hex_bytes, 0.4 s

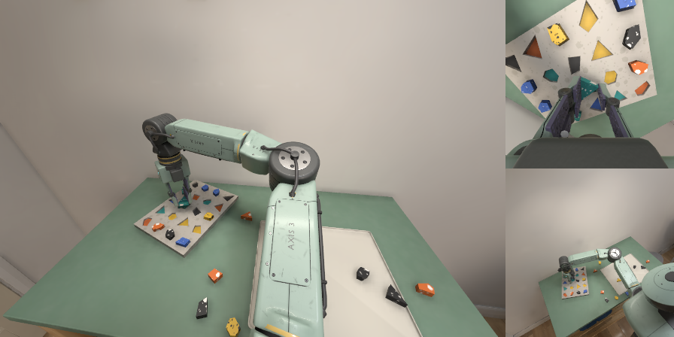R -241 422 471, 1 100 -1, -81 0 -59, 28. Base. Camera 491, 0 54 84, 100 0 0

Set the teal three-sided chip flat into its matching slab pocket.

626B0D8B97F57F2A2ED04800800800
